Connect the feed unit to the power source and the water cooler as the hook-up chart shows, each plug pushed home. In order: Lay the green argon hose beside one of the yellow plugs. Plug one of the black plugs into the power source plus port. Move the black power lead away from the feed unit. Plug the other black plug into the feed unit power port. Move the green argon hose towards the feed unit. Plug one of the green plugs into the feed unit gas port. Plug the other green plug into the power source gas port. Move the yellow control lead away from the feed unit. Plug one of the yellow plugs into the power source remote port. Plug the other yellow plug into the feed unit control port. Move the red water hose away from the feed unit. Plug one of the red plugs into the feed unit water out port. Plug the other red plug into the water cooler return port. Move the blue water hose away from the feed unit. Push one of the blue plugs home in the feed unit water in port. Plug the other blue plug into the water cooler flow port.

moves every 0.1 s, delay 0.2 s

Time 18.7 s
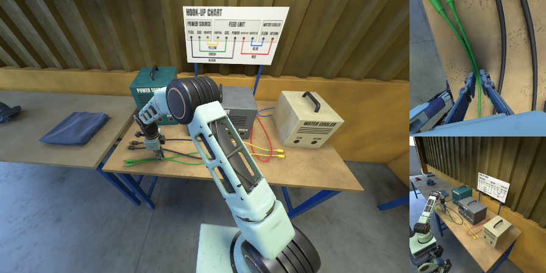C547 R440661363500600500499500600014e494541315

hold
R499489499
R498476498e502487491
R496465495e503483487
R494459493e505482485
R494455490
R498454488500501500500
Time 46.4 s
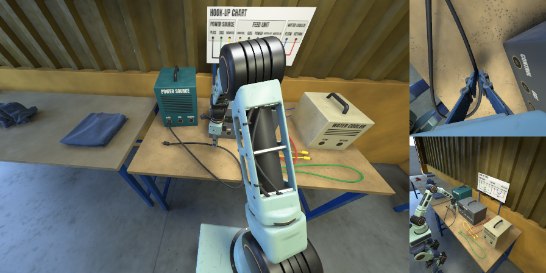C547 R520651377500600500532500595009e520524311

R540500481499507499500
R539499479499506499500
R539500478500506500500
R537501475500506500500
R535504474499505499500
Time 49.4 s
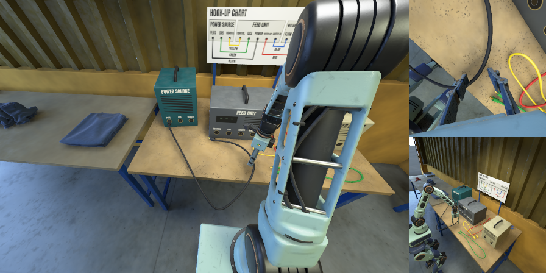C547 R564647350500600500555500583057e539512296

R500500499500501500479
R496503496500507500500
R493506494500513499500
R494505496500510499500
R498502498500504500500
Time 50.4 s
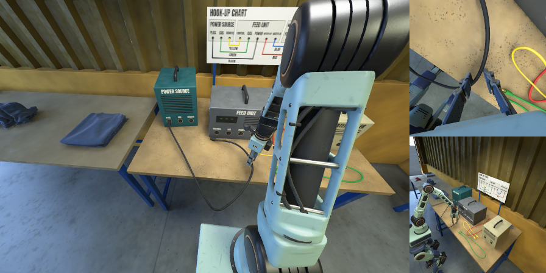C547 R562649348500600500567500575027e537513296

R500500500500499500490
R500500500500500500490
R500500500500500500492
R501500500500499500494
R501500500500499500494
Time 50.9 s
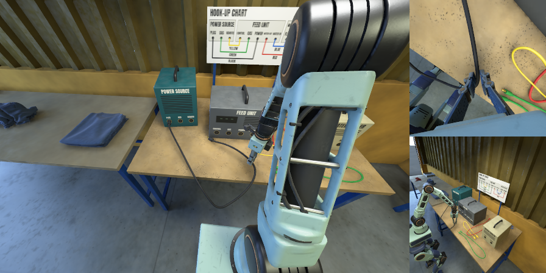C547 R562649348500600500567500574011e538513296

R500500500500499500495
R500500499500499499495
R500500499500499499495
hold
hold
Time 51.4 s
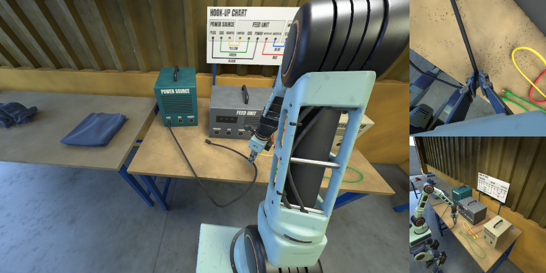C547 R562649348500600500567500574009e538513296

R490500500
R478500499500500500500
R469499498500503499500
R464499497500505500500e481497494
R461500496500507500500
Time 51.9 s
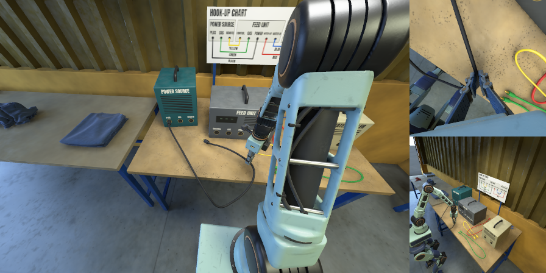C547 R557649348500600500567500574009e536512296

R459501496500509500500
R459501495500510500500
R459500495500511500500
R458500496500512500500
R458500496500512501500
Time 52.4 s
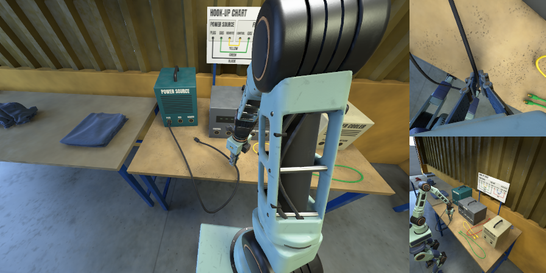C547 R536649346500600500578500563009e525511292

R458500495500512501500
R459500494500512500500
R459500494500512500500
R459500494500511501500
R459500493500511501500
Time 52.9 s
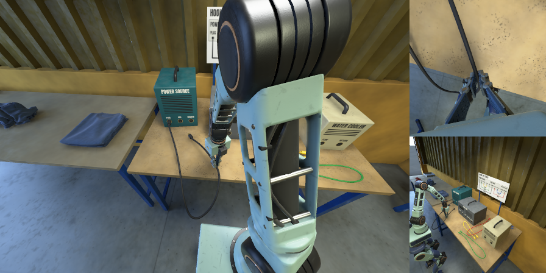C547 R513649344501600500590499543009e515511289

R459500494500510500500
R460501494500509500500e479506493
R463501495500507501500e480506494
R469500495500504501500
R476499497500502501500
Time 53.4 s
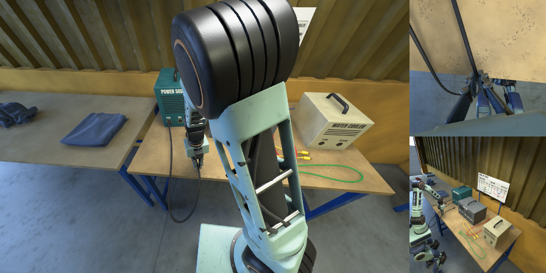C547 R491650342501600500597499524009e504513286

R486500498
hold
R500500499500500500500
hold
hold
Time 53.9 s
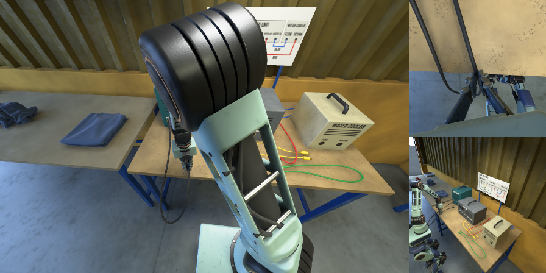C547 R480650340500600500598500520009e499515284

R500511498
R500522495
R499525494
R499520495500500500540
R500511497500500500540
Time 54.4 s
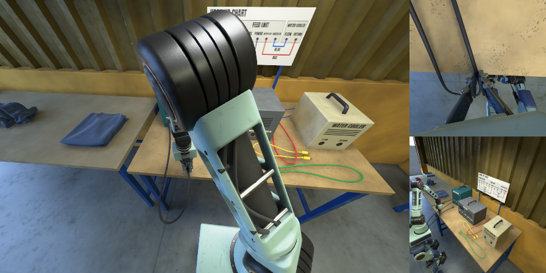C547 R480654339500600500598500520009e497517286

R500503498500499500539
hold
hold
hold
R501498501
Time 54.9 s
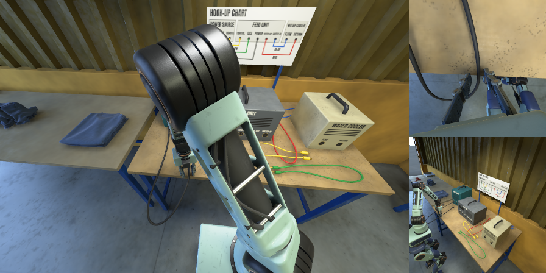C547 R480660338500600500598500520044e495519289

R501490501
R500481501
R498470504
R498465510500500500488
R497469515
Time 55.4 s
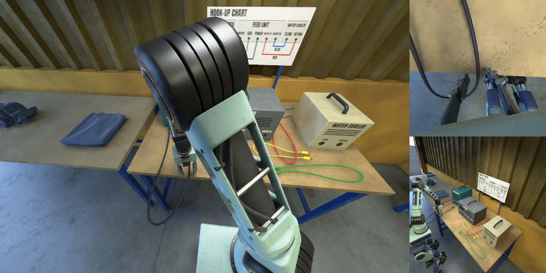C547 R480656338500600500598500520050e497517286

R496477519501501500500
R493481529504501501500
R491482539508500502500
R490486547511500502500
R488491552514500503500
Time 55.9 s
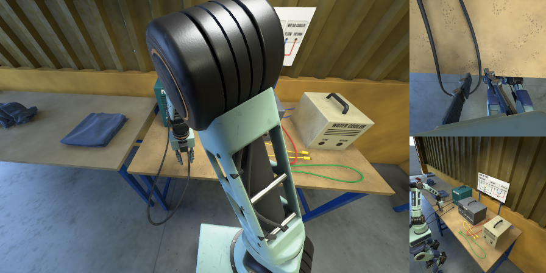C547 R477639350499600504598500520038e501514284

R487496555515500504500e489509509
R488498555516500504500
R488500555515500503500
R488501554514500503500
R489501548510500503500
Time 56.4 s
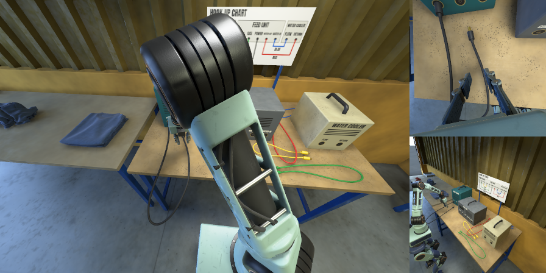C547 R472636375494596527598500520038e497518288

R491501540506500502500
R495500524
R498501508
hold
R500500499
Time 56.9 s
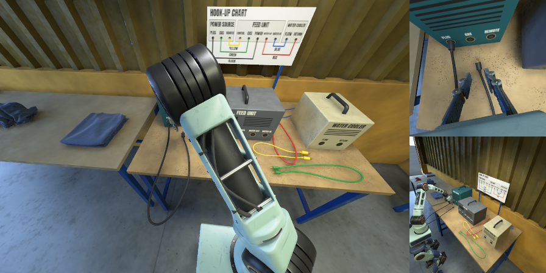C547 R468636398492591540598500520038e494526298

R499500499501500500500
hold
R500503503500500500497
R499509510500500500500
R498516515501501500500
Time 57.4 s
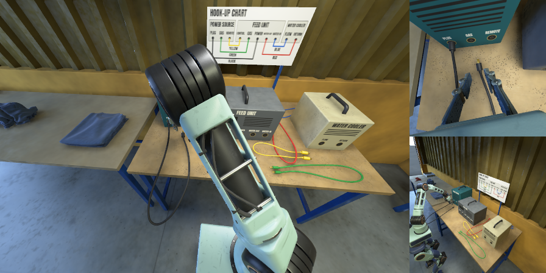C547 R467636398492591541598500520038e493526298

R497521517503502501500
R498523514503502501500
R499523508502502501500
R499518504
R499508501
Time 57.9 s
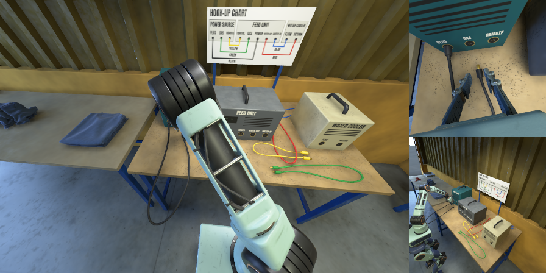C547 R467645405492590544598500518035e490533304

R500501500
hold
hold
R500509499
R500517499
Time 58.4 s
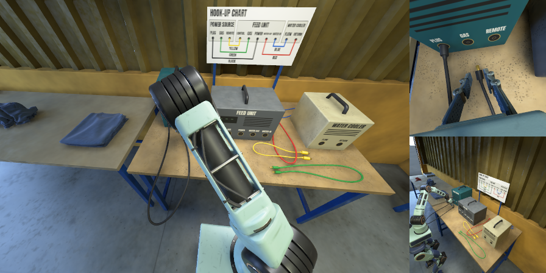C547 R466649406492589545599500517035e489535306

R500521499
R501518500
R501515500
R500510500500501500465
R499506499
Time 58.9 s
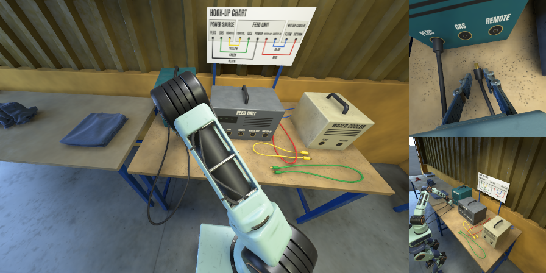C547 R467657406492589545599500517035e488539309

R499502500
hold
R500501500
hold
hold
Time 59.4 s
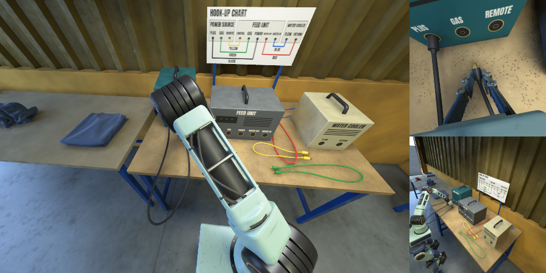C547 R466660406493589545599500516023e487541310

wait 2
R500490500
R501478499
R504465498
R509462495500501500500
R518461489499503499500
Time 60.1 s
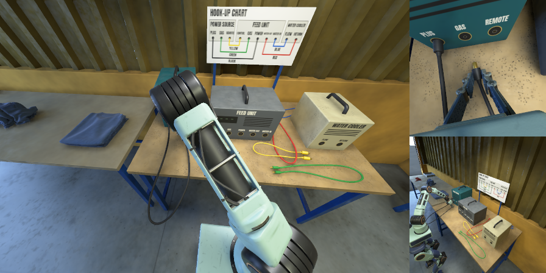C547 R467653406493589545599500516023e488538308

R527465483499503499500
R536476478499503500500
R542488475499504500500
R546495475499504499500
R548498478498504499500
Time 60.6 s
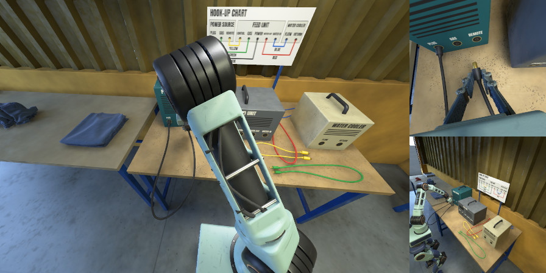C547 R481637397494589545599501511023e497523297

R549500481498504499500
R550500484498504499500
R550500486499504500500
R551500487498504500500
R551500489498504499500
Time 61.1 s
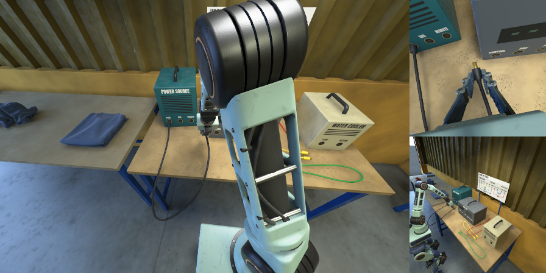C547 R507636385498590544600500503023e510514291

R551501489498504499500e522495498
R552503488498504500500e524496499
R551505489499503500500e526497501
R549509490499503499500
R546512492499503499500
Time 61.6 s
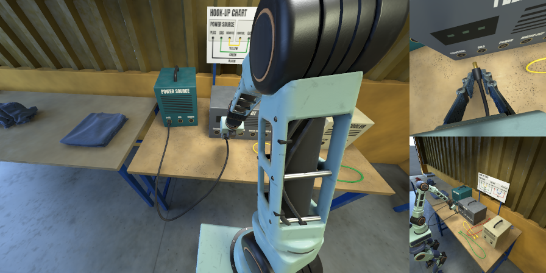C547 R535637378501591542600501496023e525510289

R539516499499502500500
R530517508499501500500
R517515514499501500500
R508512517
R504509516
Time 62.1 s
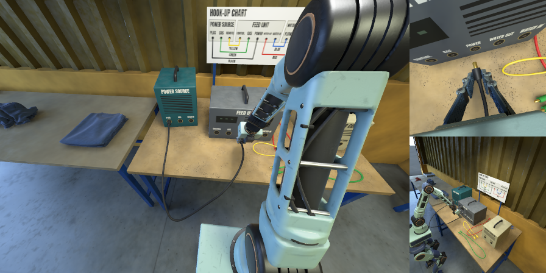C547 R556644378504591541600500491023e539512295

R502506514
R500503508
hold
hold
hold
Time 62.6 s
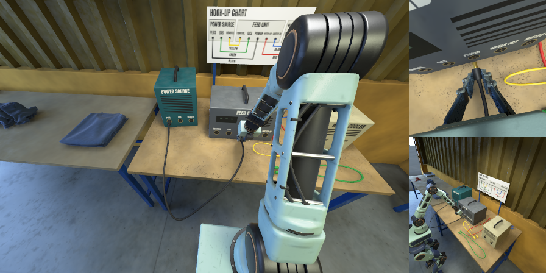C547 R557648385504591541600500491023e540516303

hold
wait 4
R501500503499500500500
R502499506499501500500
R501500507
R501502507
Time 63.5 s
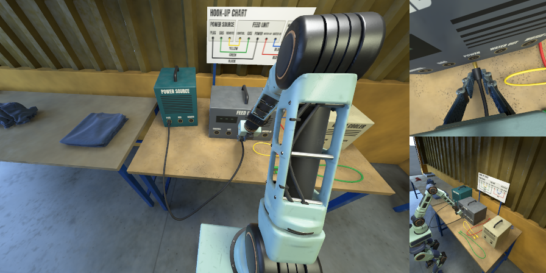C547 R557648385504591541600500490023e540517303

R501503505
R501503504
R500501503
R500500503
R500499503
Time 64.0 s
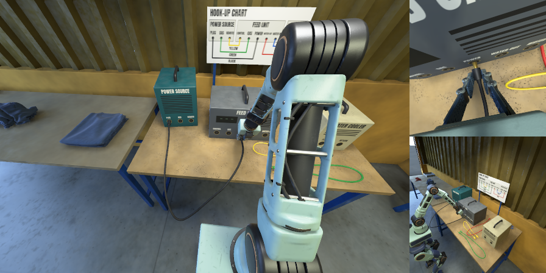C547 R558649388504591540599500489023e540518306

R500499503
hold
hold
hold
R500499504
R500499506
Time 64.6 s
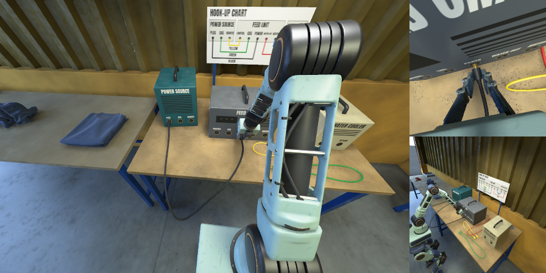C547 R558649390504591540599500489023e539519306

R501499508
R501500509
R501500509
R501500511
R501499513
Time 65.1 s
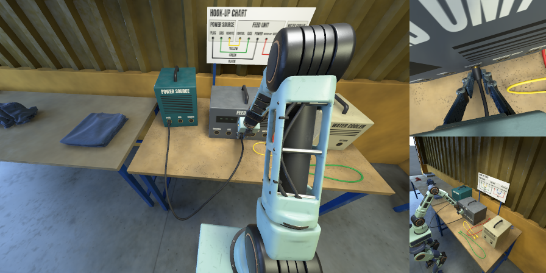C547 R558649392504592540599500489023e539520308

R501499514
hold
R501500511
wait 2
R500500505
R500500500502500500513
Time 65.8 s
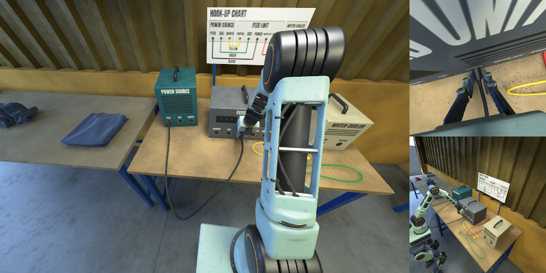C547 R558649394504592538599500490023e538521310

R500500499
hold
hold
R500499499500500500540
R500491493500500500540
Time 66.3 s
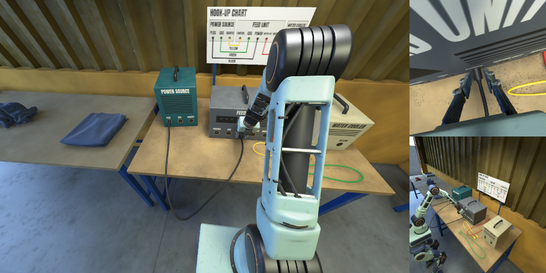C547 R558649393504592540599500489036e539520308

R502482486500498500540
R509477480499493500537
R517478477497489500500
R527482476495485500500e520490480
R533488476495483500500e522495486
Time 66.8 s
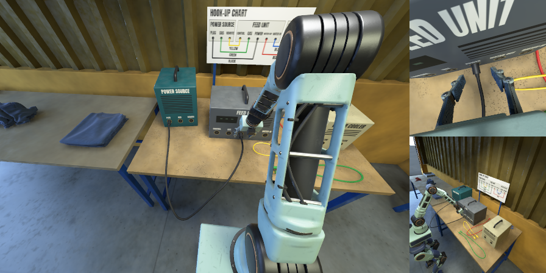C547 R560643388502592540600500494081e541516301

R535493479495483500500
R535496482495483499500
R534498484495482499500
R533500485495483499500
R532500485496483498500
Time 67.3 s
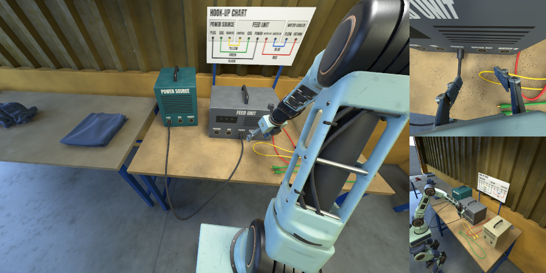C547 R576636375492595531597500525090e552513294

R531500486496482498500
R530500486496483498500
R531500487496483497500
R530500486496483497500
R530500486496483496500
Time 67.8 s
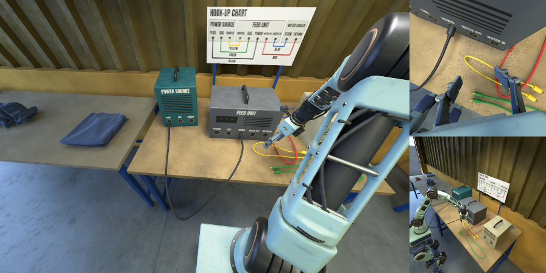C547 R595636366486597519582500558090e564517295

R530500486497483496500
R529500486497482496500
R530500486497482496500
R531500486498483496500
R532501485498483496500
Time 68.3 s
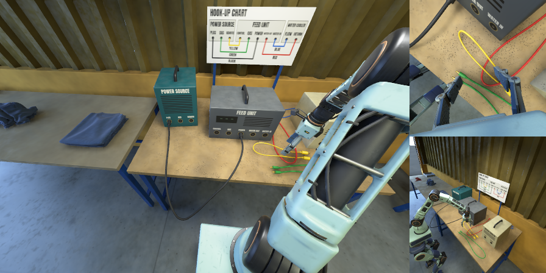C547 R610636359488599509561500579090e570520296

R533502484498483496500
R535503483499483495500
R536505482499483495500
R536509482499484495500
R535513484499486496500
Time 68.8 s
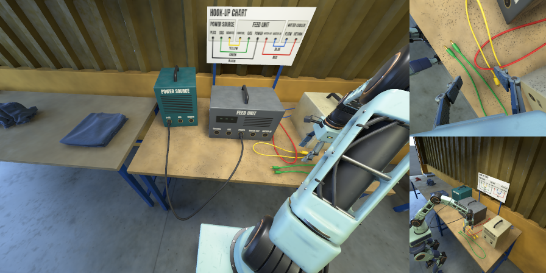C547 R628636350494600502531500595090e577523295

R524519488500491497500
R513521493500495498500
R504514498
hold
R500500500
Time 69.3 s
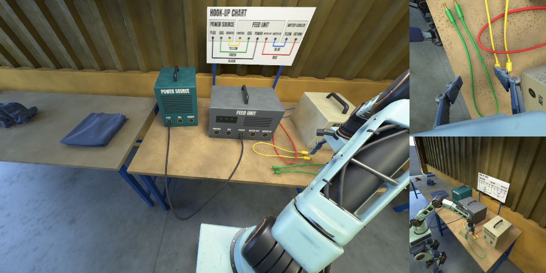C547 R642645342499600500510500600090e586529294

hold
R500502500500500500494
R500512499
R500523498
R500528498e505511509
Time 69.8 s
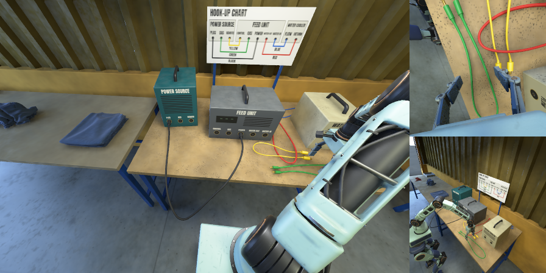C547 R643646342500600500509500600090e586529294

R499527499
R499521501
R500516500
R500508500
hold
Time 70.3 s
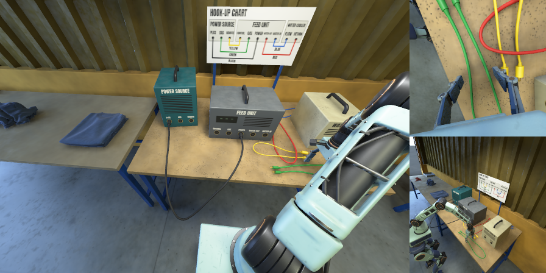C547 R642659341499600500509500600084e589535298

hold
R500499500500500500460
R500500500500500500460
R500500500500500500460
R500500500500500500460
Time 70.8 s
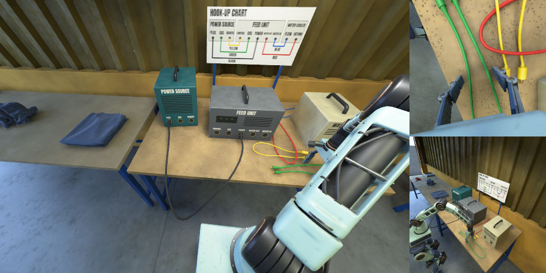C547 R642661341500600500509500600079e590536299

R500501499500500500460
R500502499500500500490
R500502500500500500490
R500501501500500500490
R500501500500500500490
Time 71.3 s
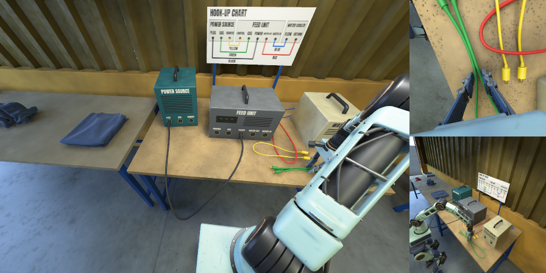C547 R643661342500600500509500600026e590535299

R500501500500500500490
R500501500500500500492
R500501500500500500492
R500500500500500500493
R500500500500500501493
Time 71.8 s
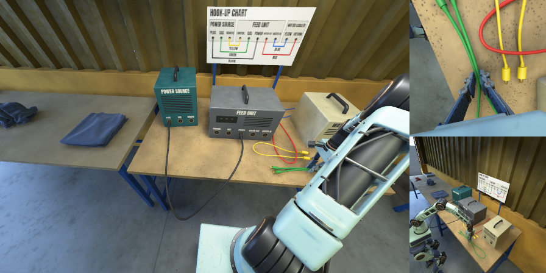C547 R643661341500600500509500600014e590536299

R500500500500500501493
R500500500500500500500
hold
hold
R499489501
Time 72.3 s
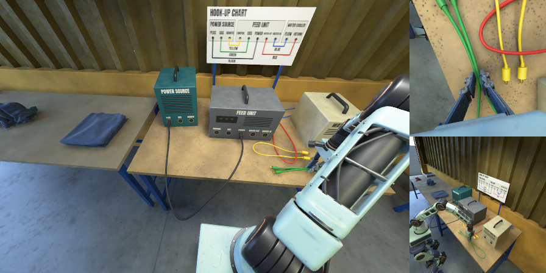C547 R643661341500600500509500600013e590536299

R498476501
R494465501500502500500
R490459502500503500500
R487455503500504500500
R485454503500504500500
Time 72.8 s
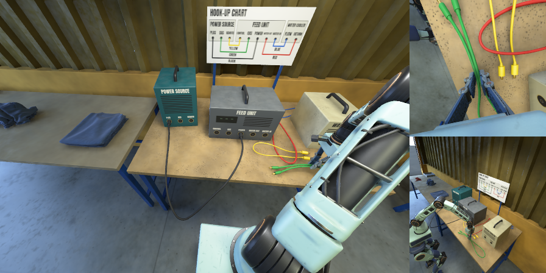C547 R640650342500600500511500599013e586531296

R481455503500504501500
R476457505500505501500
R469464506500505501500
R463471507500505501500
R457478509500506501500
